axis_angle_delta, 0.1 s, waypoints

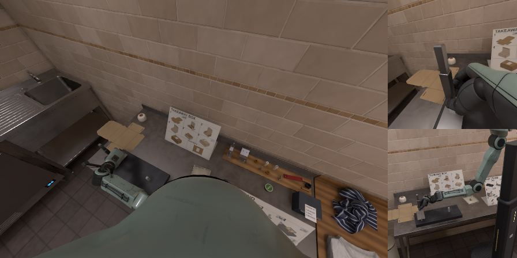R 430 599 151, 24 63 -74, 94 -35 1, 16, tips 20 39 148, 30 74 150, 7 73 149, -13 51 67. Base. Head 6 53. Camera 105 9 963, 60 6 -80, 10 -100 0

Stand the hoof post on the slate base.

position: 0.0 -0.2 0.0; rotation: 0.16 -0.99 -0.04 0.2; gripper: 0.1; thumb: 0.5 3.3 -1.3; index: -0.1 -1.6 -0.6; middle: -0.1 -1.7 -0.8; ring: 0.0 -0.1 0.0
base: 0.0 0.0 0.0
